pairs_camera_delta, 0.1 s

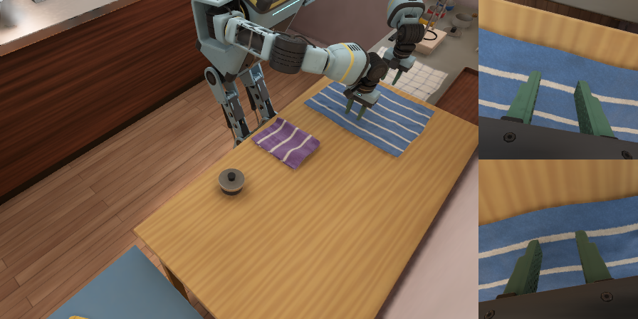R 433 -174 1198, -2 63 78, -73 -54 41, 38. L 632 -338 1334, -1 61 79, 73 54 -41, 39. Base. Camera 1745, 1 -63 -78

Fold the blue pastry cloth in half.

R: position x=+0 y=+2 z=+3 | L: position x=+0 y=+2 z=+2 | base forward=+0 left=+0 turn_left=+0.0
